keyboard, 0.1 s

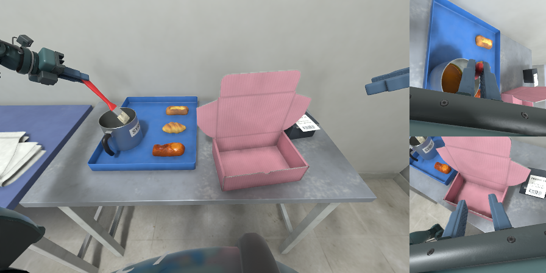R 330 156 316, -51 65 57, 75 1 66, 34. L -404 257 566, 50 61 61, 83 -54 -14, 10. Base. Camera 530, 0 68 74, 100 0 0

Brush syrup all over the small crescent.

L> f19 x10
